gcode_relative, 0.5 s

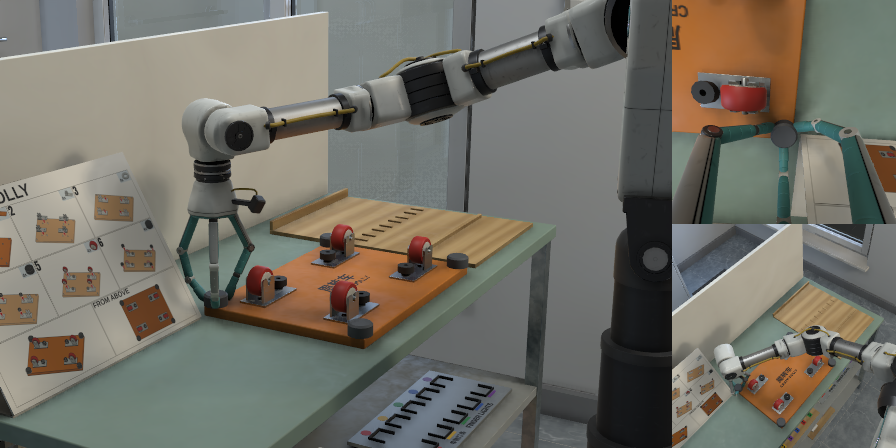R 685 -108 30, 0 0 -100, 64 77 0, 31, tips 0 -22 197, 19 11 198, -19 10 197. Base. Camera 74 1470 636, 24 -93 -27, -97 -25 0

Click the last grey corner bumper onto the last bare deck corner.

G91 G1 X-0.3 Y0.3 Z4.8 A0.0 B0.0 C0.0 S17.1
M100 (thumb) 0.0 -22.8 12.3
M100 (index) 26.1 15.6 20.6
M100 (middle) -26.3 14.9 20.7
M100 (base) 0.3 0.0 0.0
